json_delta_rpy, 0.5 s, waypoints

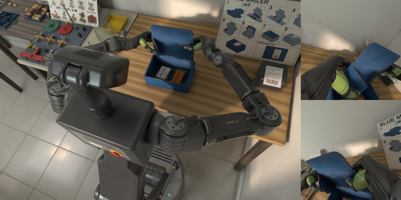R 544 -107 1082, -2 91 -40, 100 4 5, 3, tips 14 32 123, 21 49 125, 4 50 123, -12 51 120, -28 49 109. L 532 41 1057, 7 -91 -41, -100 -5 -5, 68, tips 15 -1 123, 21 -83 126, 4 -84 125, -13 -84 122, -27 -84 109. Base. Camera -160 -318 1866, 40 29 -87, 37 -92 -14

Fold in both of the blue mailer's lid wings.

{"right": {"position": {"x": 0.0, "y": 0.6, "z": -0.5}, "rotation": {"roll": 0.0, "pitch": 0.1, "yaw": -0.1}, "grip": 0.00, "thumb": {"thumb_x": 2.0, "thumb_y": 29.3, "thumb_z": -12.5}, "index": {"index_x": -2.6, "index_y": -21.0, "index_z": -11.5}, "middle": {"middle_x": 0.9, "middle_y": -6.9, "middle_z": -4.4}, "ring": {"ring_x": 0.1, "ring_y": -0.1, "ring_z": -0.2}, "little": {"little_x": 0.3, "little_y": -1.6, "little_z": -0.7}}, "left": {"position": {"x": -10.2, "y": 22.7, "z": -0.3}, "rotation": {"roll": 0.0, "pitch": 0.0, "yaw": -0.2}, "grip": 0.65, "thumb": {"thumb_x": 0.2, "thumb_y": -7.1, "thumb_z": 1.5}, "index": {"index_x": 0.0, "index_y": -0.4, "index_z": 0.0}, "middle": {"middle_x": 0.0, "middle_y": 0.2, "middle_z": 0.0}, "ring": {"ring_x": 0.0, "ring_y": -1.6, "ring_z": -0.5}, "little": {"little_x": -0.1, "little_y": -2.4, "little_z": 0.0}}, "base": {"forward": -0.1, "left": -0.1, "turn_left": 0.0}}
